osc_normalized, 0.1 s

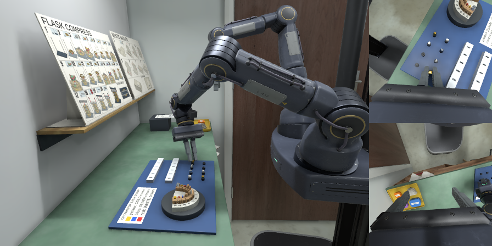R 411 -205 258, 0 0 -100, 0 100 0, 110. L 476 113 34, -25 43 -86, 86 50 0, 9. Camera 325 804 368, 24 -93 -27, -97 -23 -5

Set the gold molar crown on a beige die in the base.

[0.000, 0.000, 0.000, 0.000, 0.000, 0.000, -1.00, 0.000, 0.000, 0.000, 0.000, 0.000, 0.000, 1.00]
